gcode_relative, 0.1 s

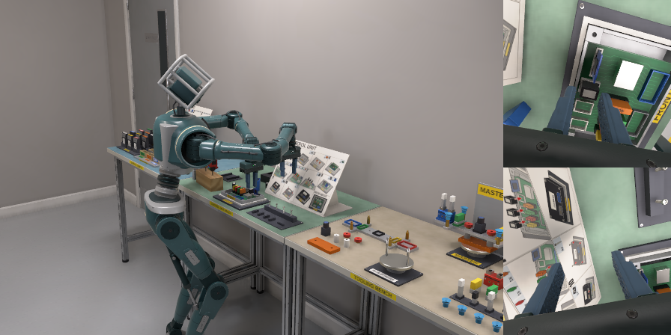R 498 -141 153, 0 0 -100, -95 -31 0, 60. L 356 -22 69, 1 -1 -100, -94 -33 0, 29. Base. Camera -420 -2356 880, 30 91 -28, 95 -32 0

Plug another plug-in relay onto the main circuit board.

T2 G91 G1 X13.0 Y14.8 Z5.2 A-1.5 B-0.7 C4.6 S31.9
